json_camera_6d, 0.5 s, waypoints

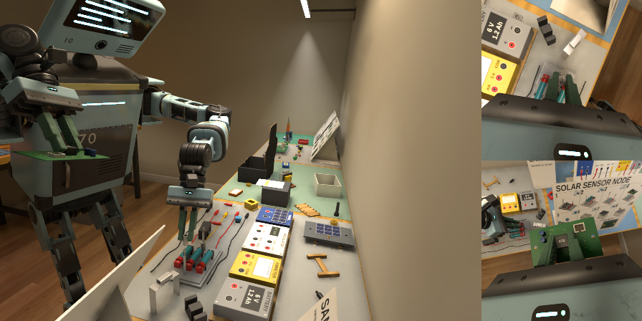R -315 -26 497, 47 88 -10, -28 4 -96, 23. L -138 190 689, -9 98 -20, -99 -8 9, 13. Base. Camera 505, 5 -96 -29
{"right": {"position": [-0.315, -0.026, 0.497], "rotation": [0.835, -0.480, -0.269, -0.284, 0.041, -0.958], "gripper": 0.023}, "left": {"position": [-0.138, 0.190, 0.689], "rotation": [-0.069, -0.204, -0.977, -0.993, -0.076, 0.086], "gripper": 0.013}, "base": [0.000, 0.000, 0.000]}

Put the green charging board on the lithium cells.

{"right": {"position": [-0.316, -0.026, 0.497], "rotation": [0.835, -0.481, -0.269, -0.284, 0.042, -0.958], "gripper": 0.000}, "left": {"position": [-0.141, 0.204, 0.680], "rotation": [-0.071, -0.196, -0.978, -0.993, -0.074, 0.087], "gripper": 0.000}, "base": [0.000, 0.000, 0.000]}
